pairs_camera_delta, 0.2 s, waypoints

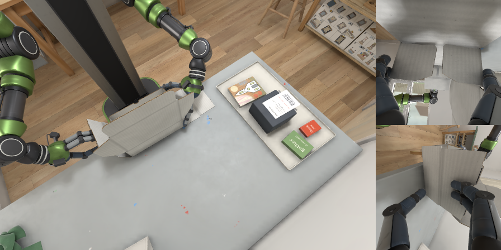R -329 65 676, 82 -24 52, 26 -66 -71, 48, tips 0 -33 145, 12 32 147, -12 32 146. L -60 -76 760, -64 60 48, 49 80 -35, 126, tips 0 93 134, 12 -91 135, -12 -93 134. Base. Camera 1497, -6 -38 -92

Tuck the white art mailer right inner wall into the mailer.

R: position x=+34 y=-22 z=+2 rotation rx=+0.1 ry=+1.9 rz=-0.8 grip=+3 thumb thumb_x=+0 thumb_y=-2 thumb_z=+0 index index_x=+0 index_y=+2 index_z=+0 middle middle_x=+0 middle_y=+1 middle_z=+0 | L: position x=+0 y=+0 z=+0 thumb thumb_x=+0 thumb_y=-1 thumb_z=+1 index index_x=+0 index_y=+0 index_z=+0 middle middle_x=+0 middle_y=+0 middle_z=+0 | base forward=+0 left=+0 turn_left=+0.0
